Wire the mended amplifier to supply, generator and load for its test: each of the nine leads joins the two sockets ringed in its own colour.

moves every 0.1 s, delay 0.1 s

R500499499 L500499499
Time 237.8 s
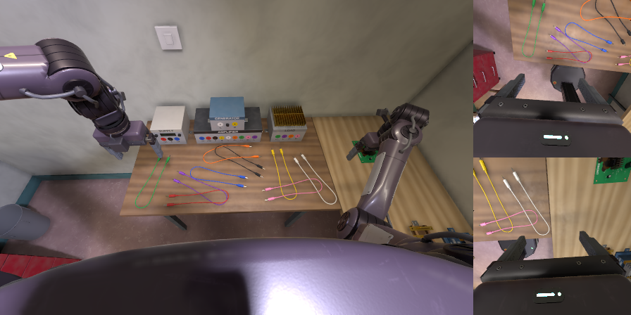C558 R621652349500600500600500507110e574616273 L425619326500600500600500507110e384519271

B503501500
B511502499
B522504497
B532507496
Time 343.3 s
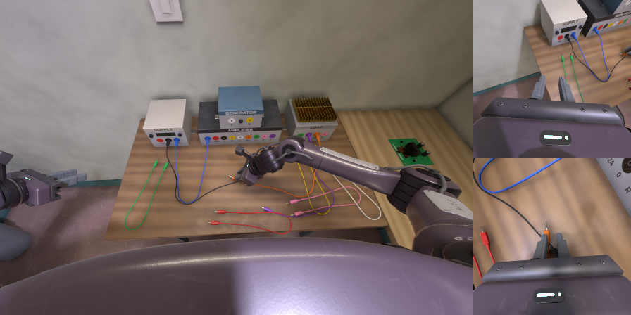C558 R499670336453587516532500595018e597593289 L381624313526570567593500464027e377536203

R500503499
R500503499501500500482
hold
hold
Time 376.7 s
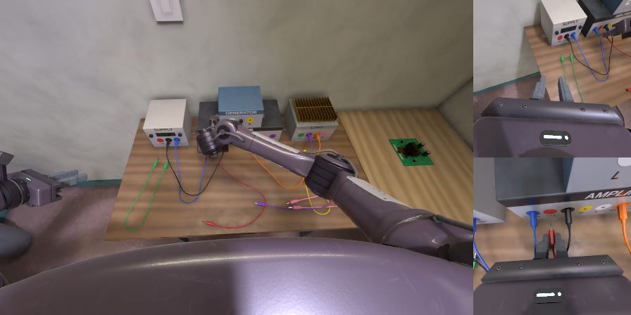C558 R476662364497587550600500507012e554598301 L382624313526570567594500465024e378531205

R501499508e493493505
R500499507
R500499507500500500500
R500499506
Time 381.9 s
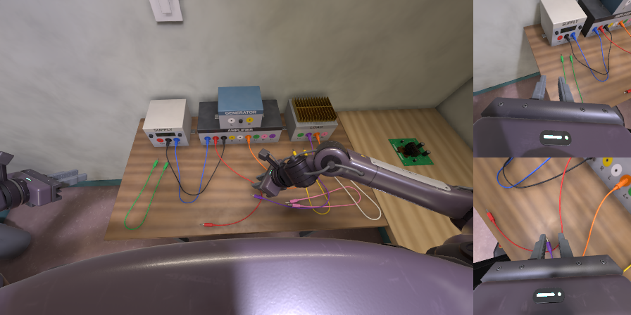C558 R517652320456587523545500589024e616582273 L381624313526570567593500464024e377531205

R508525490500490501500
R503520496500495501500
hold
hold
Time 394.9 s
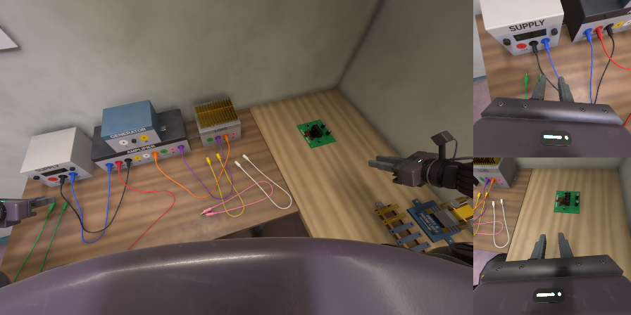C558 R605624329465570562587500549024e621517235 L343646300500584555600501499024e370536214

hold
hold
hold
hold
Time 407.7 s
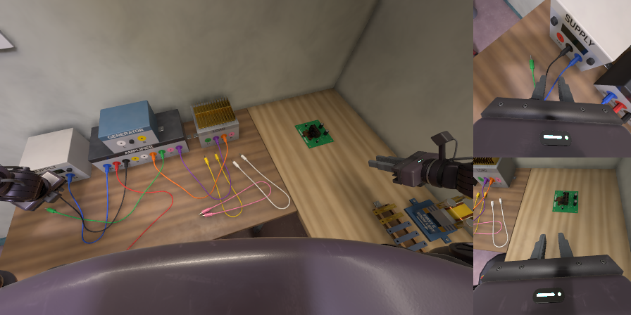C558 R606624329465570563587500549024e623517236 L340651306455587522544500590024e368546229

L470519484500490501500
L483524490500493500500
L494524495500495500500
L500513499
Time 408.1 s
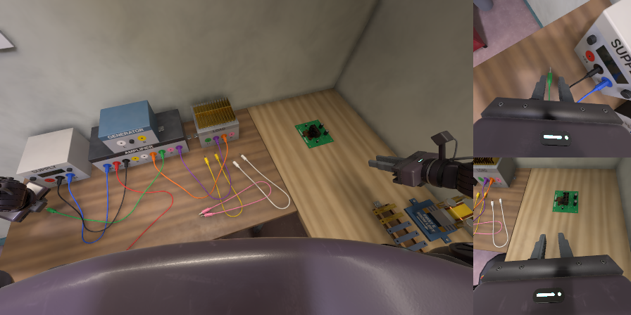C558 R606624329465570563587500549024e623517236 L327659298452587515529500596024e368549231

L501503499
hold
hold
hold
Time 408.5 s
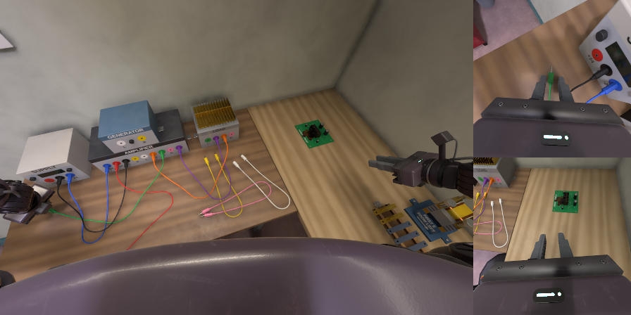C558 R606624329465570563587500549024e623517236 L326662298452587514527500596024e368551233

hold
L501499500
hold
hold
hold
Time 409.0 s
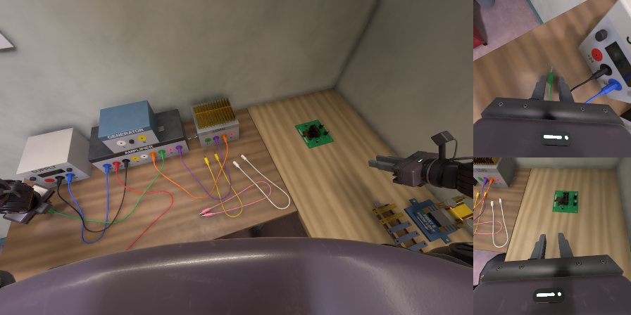C558 R606624329465570563587500549024e623517236 L327662298452587514527500596024e368551233

L499507499
L497514499
L497517499500501500500
L498517499
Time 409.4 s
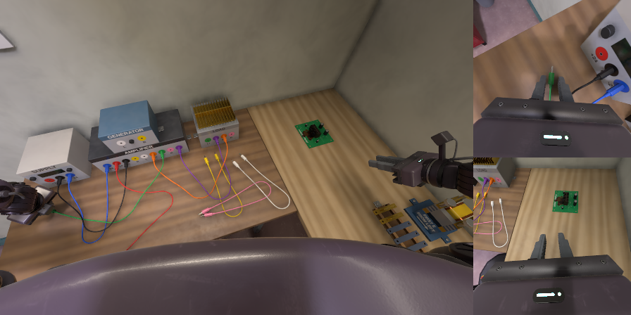C558 R606624329465570563587500549024e623517236 L326666298452587514528500596024e368553235

L499514498
L500509499
L500504499
hold
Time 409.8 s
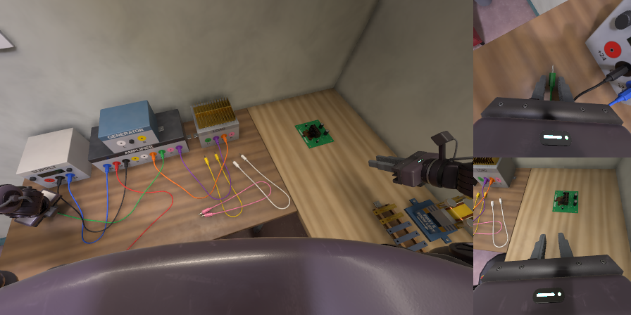C558 R606624329465570563587500549024e623517236 L325672298452586514528500596024e368556237

L501500499
L501500500500500500476
hold
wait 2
L500500499
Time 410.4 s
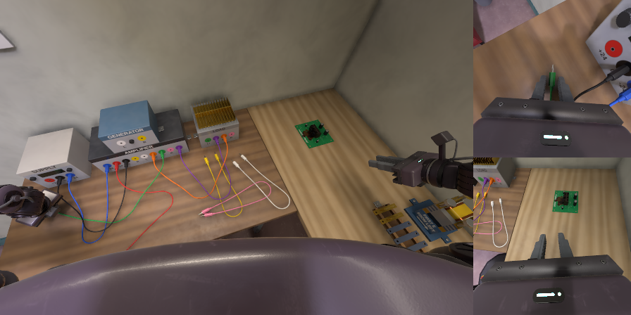C558 R606624329465570563587500549024e623517236 L325672298452586514528500596021e368556238

hold
L500498499
L501490498
L503479496500501500500
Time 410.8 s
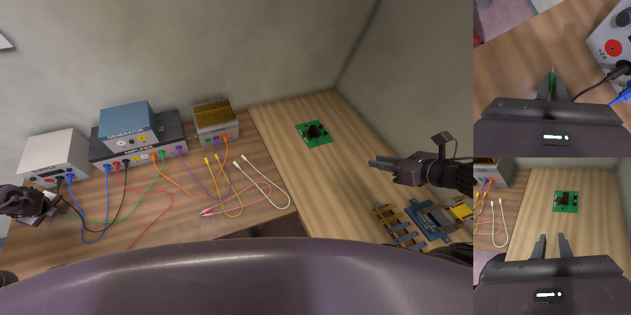C558 R606624329465570562587500549024e623517236 L326672298452587514528500596012e368556237

L508472487500503500500
L513471477500505500500
L516478465501509500500
L520489456500512500500e507468467
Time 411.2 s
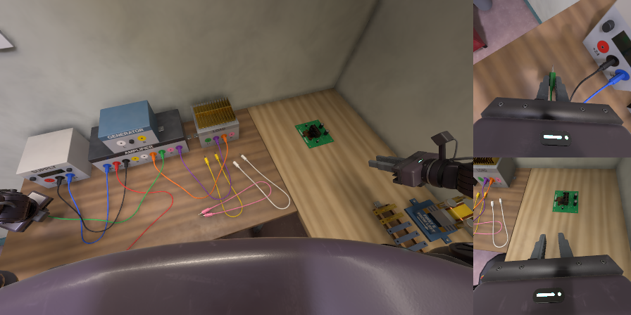C558 R606624329465570563587500549024e623517236 L330660291453586517534500594012e368547229

L524494455500513500500
L527493457501513499500
L530491458500513499500
L533489461500513500500
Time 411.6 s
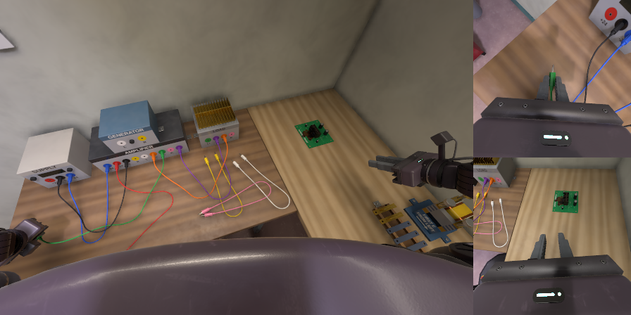C558 R606624329465570563587500549024e623517236 L339658274457587525550500587012e373533216

L537486468500514500500
L539482480500514500500
L535481505500513500500
L529481529500513500500
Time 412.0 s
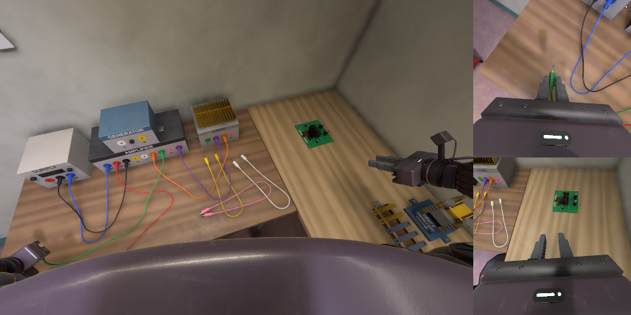C558 R605624329465570563587500549024e623517236 L357650262463587534569500573012e379520211

L522482543500513500500
L518483547500514500500
L518485548500514499500
L518485547501513499500
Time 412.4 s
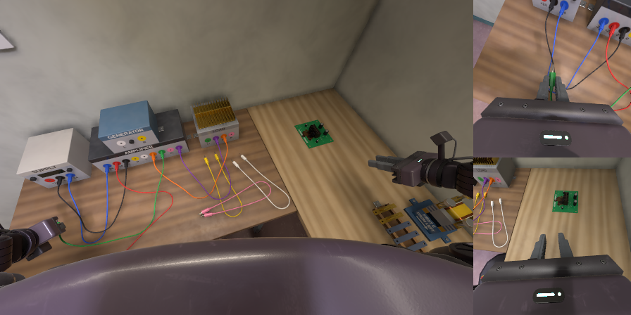C558 R605624329465570562587500549024e623517236 L367643281471587541582501557012e379518210

L521486546501513500500
L526487544500513500500
L532490541500511500500
L536493538500509500500
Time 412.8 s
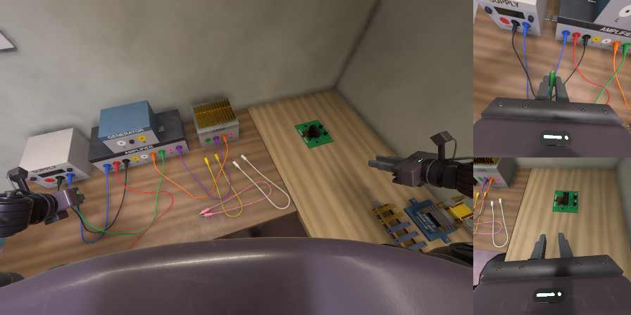C558 R605624329465570563587500549024e623517236 L377637301480587546592500540012e375524214

L540496534500506500500
L543498531
L544500529
L544502529
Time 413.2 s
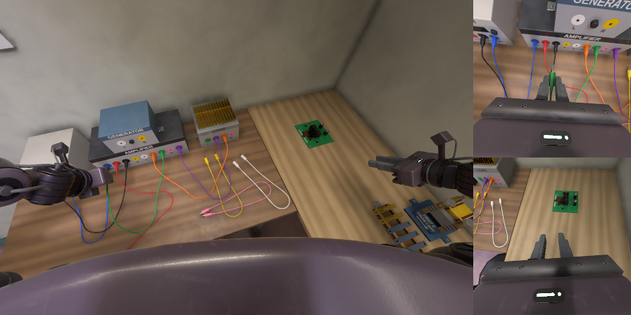C558 R605624329465570563587500549024e623517236 L393636315484587547594500533012e369539225

L545503527
L546505525
L547508523
L548511521e522542552
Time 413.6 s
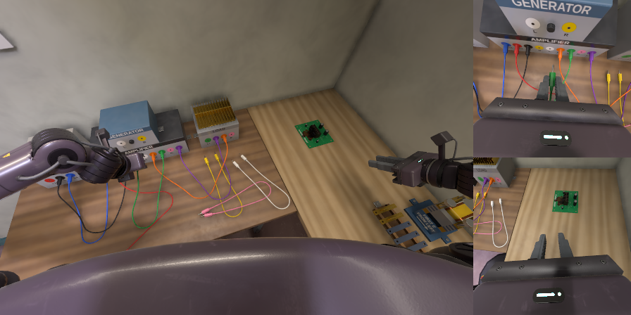C558 R605624329465570562587500549024e623517236 L415638330484587547594500533012e369561245

L548512520e528535551
L548513520
L548514518
L548513518
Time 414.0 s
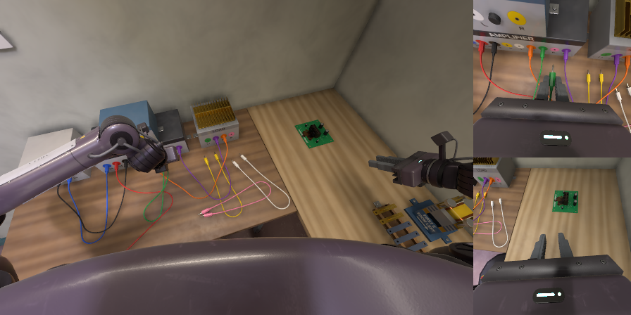C558 R605624329465570562587500549024e622517235 L436644339483587547594500533012e381578267

L548513518
L548514519
L546515520
L542516520e537507523
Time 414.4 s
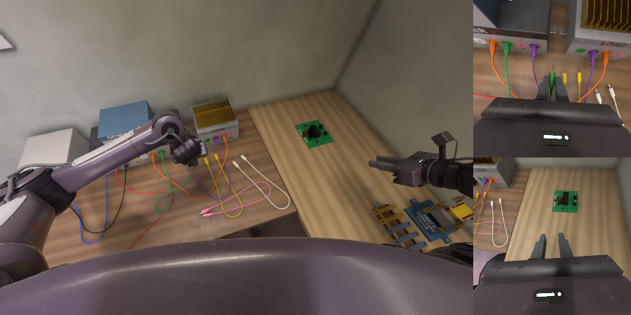C558 R605624329465570563587500549024e622517235 L457650349483587547594500533012e399588283

L532518521
L522519522
L509518519
L499514515
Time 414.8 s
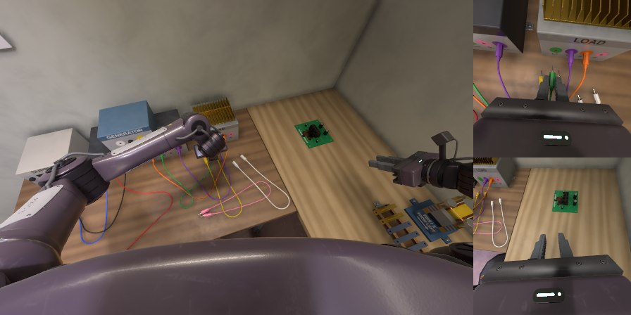C558 R605624329465570562587500549024e622517235 L470658359483587547594501533012e413590291

L496507508
L497502502
hold
hold
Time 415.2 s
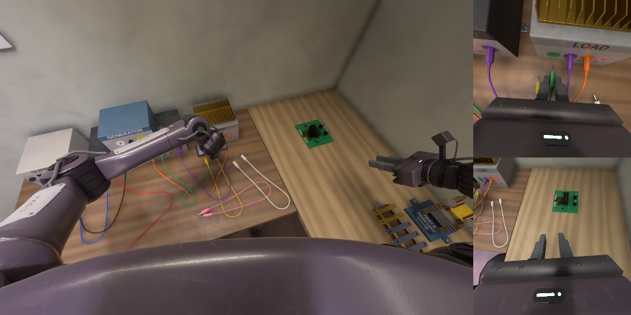C558 R605624329465570563587500549024e622517235 L469662362483587547594500533012e414590292

hold
hold
L499499498
L498500497
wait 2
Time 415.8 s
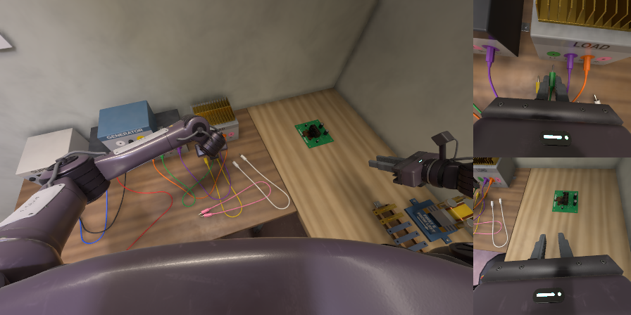C558 R605624329465570563587500549024e622517235 L469662362483587547594500533012e413590291

hold
L499499504
L497499509
L496499510
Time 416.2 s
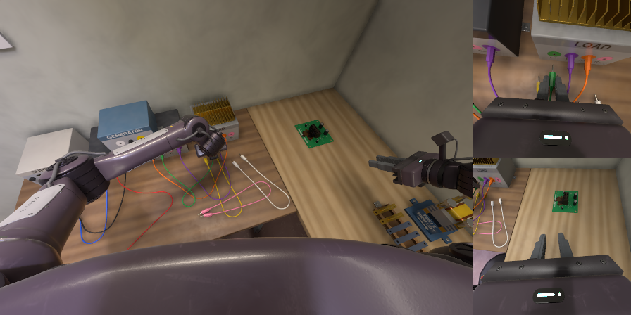C558 R605624329465570563587500549024e622517235 L469662362483587547594500533012e413589292

L497499508
L497499507
L497499506
L496499506
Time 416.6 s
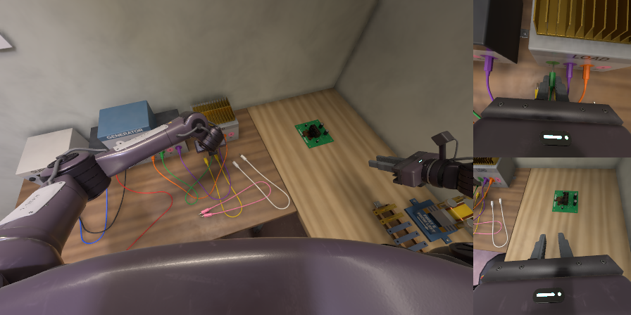C558 R605624329465570563587500549024e622517235 L468662367483587547594500533012e414588293

L497499506
L498499504
hold
hold
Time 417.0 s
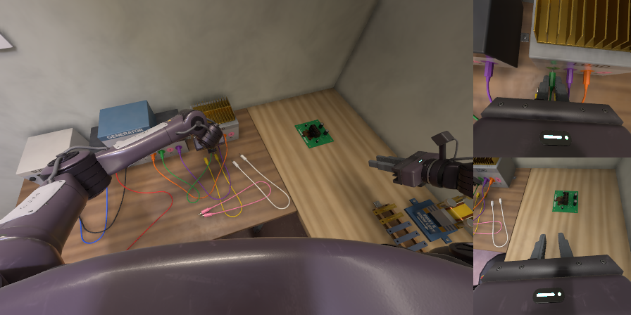C558 R605624329465570563587500549024e622517235 L467662369483587547594500533012e414588294

hold
L498499503501500500500
L497498506
L496498507502500500500
L494497509e500494504
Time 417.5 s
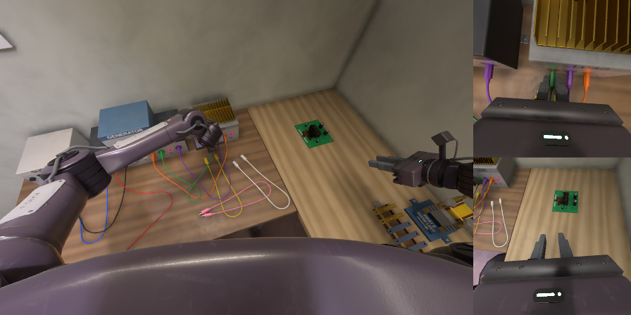C558 R605624329465570563587500549024e622517235 L466662370483587547594500533012e415588294

L493496511503499500500
L493496511
L493496511503499501500
L494496510
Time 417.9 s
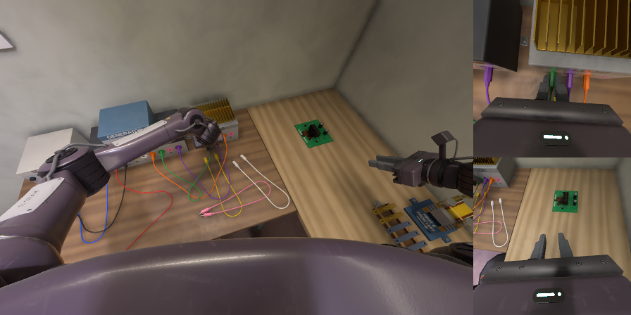C558 R605624329465570563587500549024e622517236 L465662372484587547595500532012e414586295

L496497507502499501500
L498498503502499500500
L499499500501500500500
L500499497
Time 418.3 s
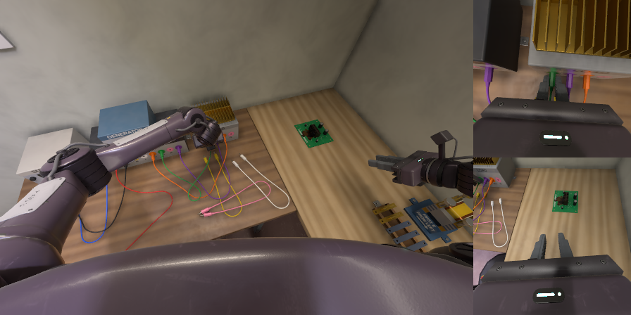C558 R605624329465570563587500549024e622517236 L465662372483587547595501533012e414587295

L501500497
L501500497500500499500
L500500497500500499500
hold
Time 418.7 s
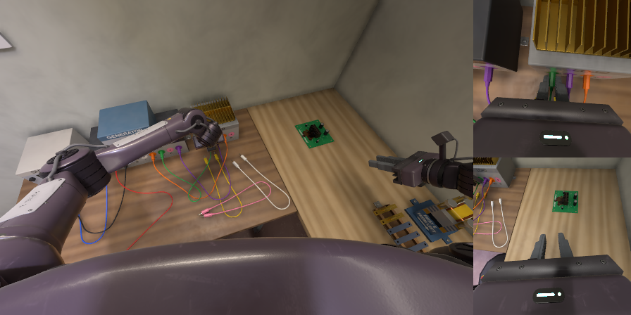C558 R605624329465570562587500549024e622517235 L466662371483587547594500533012e415587294

L500500497499500500512
hold
hold
hold
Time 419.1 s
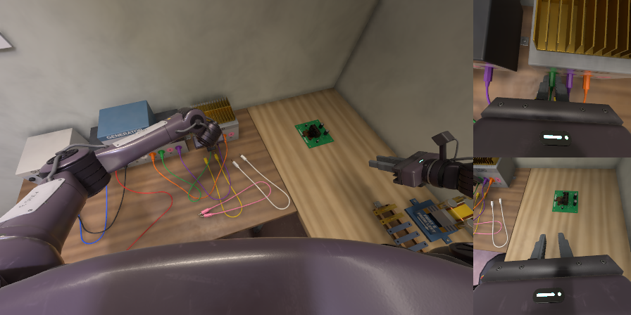C558 R605624328465570562587500549024e622517235 L466662371483587547594500533014e415587294

R498500498500499500500 L500497498
R491503493499495499500 L501490495
R483507488498491499500 L501481489
R477510483498487498500 L495474481501501500500e489496496
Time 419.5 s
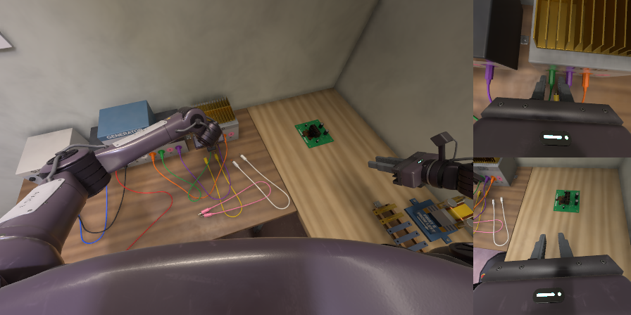C558 R604625327463570561585500552024e622517235 L467660370484587547594500533024e414587294

R473512480497484498500 L487470476501503500500
R471513479497483498500 L475472474502506501500
R470513478497482497500 L464478472503508501503
R471513478497482496500 L458484473504509501500
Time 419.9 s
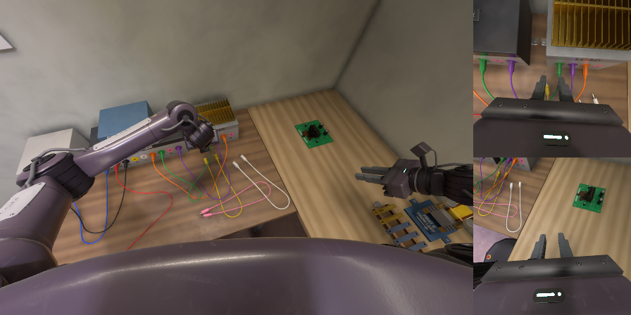C558 R593631320453574548571500570024e622517239 L461648360486586549596500528024e404585289

R472513479498483497500 L456487475504510501500
R473513479498483497500 L456488475504510500500
R473513478498482496500 L457488475504510500500
R473513478498482496500 L457489475504510500500
